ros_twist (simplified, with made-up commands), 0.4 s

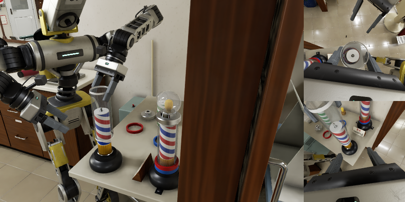R 446 -189 1037, 24 66 -71, 94 -34 1, 76. L 441 -53 1090, 6 -57 -82, -99 -11 0, 67. Base. Camera 1098 -396 1399, -68 60 -42, 66 75 0

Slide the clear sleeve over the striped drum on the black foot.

right_twist: {linear: {x: 0.000, y: 0.000, z: 0.000}, angular: {x: 0.00, y: 0.00, z: 0.00}}
right_gripper: {position: 0.076}
left_twist: {linear: {x: -0.001, y: 0.000, z: -0.128}, angular: {x: 0.00, y: 0.00, z: 0.00}}
left_gripper: {position: 0.062}
cmd_vel: {linear: {x: 0.000, y: 0.000}, angular: {z: 0.000}}
